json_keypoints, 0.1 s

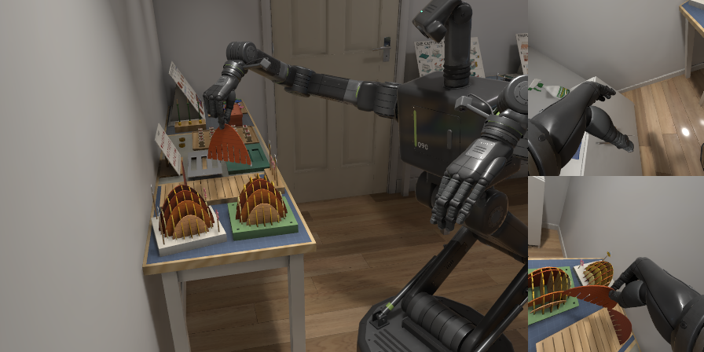R 561 -364 272, 12 6 -99, 89 43 13, 0, tips 15 40 124, 17 51 126, 6 45 63, -10 42 56, -22 42 51. L 384 300 231, 0 0 -100, -100 0 0, 96, tips 15 12 123, 21 -106 124, 4 -106 125, -13 -107 122, -28 -104 102. Base. Camera 1027 755 629, -43 -81 -40, -87 49 -5
{"right": {"points": [546.8, -371.3, 390.6, 552.3, -368.6, 270.4, 570.2, -360.1, 273.0], "thumb": [14.8, 39.8, 124.4], "index": [16.5, 51.4, 125.6], "middle": [6.2, 44.8, 62.9], "ring": [-10.3, 42.0, 56.2], "little": [-22.0, 41.9, 50.9]}, "left": {"points": [384.1, 300.3, 350.6, 325.9, 300.3, 230.7, 441.9, 300.5, 230.5], "thumb": [15.1, 12.0, 123.1], "index": [21.1, -105.7, 124.2], "middle": [4.0, -106.2, 125.3], "ring": [-12.5, -106.9, 121.6], "little": [-28.1, -104.4, 102.2]}, "base": [0.0, 0.0, 0.000]}

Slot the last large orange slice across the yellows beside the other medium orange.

{"right": {"points": [537.9, -345.0, 411.5, 543.0, -340.4, 291.2, 559.2, -329.1, 294.0], "thumb": [17.0, 52.9, 119.9], "index": [18.5, 38.7, 120.8], "middle": [6.2, 44.6, 63.0], "ring": [-10.6, 42.2, 56.0], "little": [-21.5, 41.5, 51.5]}, "left": {"points": [383.9, 300.4, 350.5, 325.8, 300.3, 230.5, 441.8, 300.4, 230.4]}}
